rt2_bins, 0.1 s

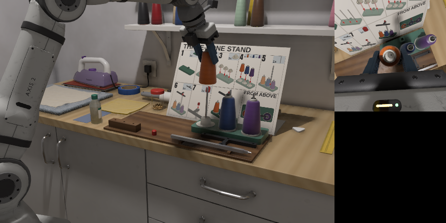R 605 -370 255, 40 -27 -88, -56 -83 0, 45. Camera -449 -511 421, 92 24 -31, 25 -97 -1

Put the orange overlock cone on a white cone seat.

0 128 129 121 128 128 128 174
